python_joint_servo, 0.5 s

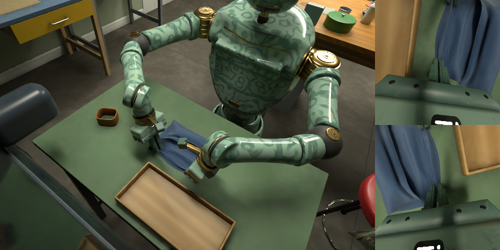R joints 101 25 -85 76 -109 91 -67, 618 -73 856, 1 34 -94, 100 -1 1, 7. L joints 99 25 -81 75 -112 93 -69, 620 72 856, 1 -35 -94, -100 0 -1, 2. Torso joints 189. Base. Camera 936 235 1505, -55 -34 -76, -59 80 7
right.servo_j([1.764, 0.442, -1.482, 1.332, -1.907, 1.583, -1.169])
right.gripper.move(0.007)
left.servo_j([1.728, 0.432, -1.422, 1.318, -1.963, 1.628, -1.198])
left.gripper.move(0.002)
torso.move(0.189)
base.move(0.000, 0.000, 0.000)

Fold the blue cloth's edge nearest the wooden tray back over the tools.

right.servo_j([1.762, 0.446, -1.482, 1.342, -1.908, 1.583, -1.161])
left.servo_j([1.724, 0.438, -1.426, 1.334, -1.969, 1.625, -1.186])
left.gripper.move(0.001)
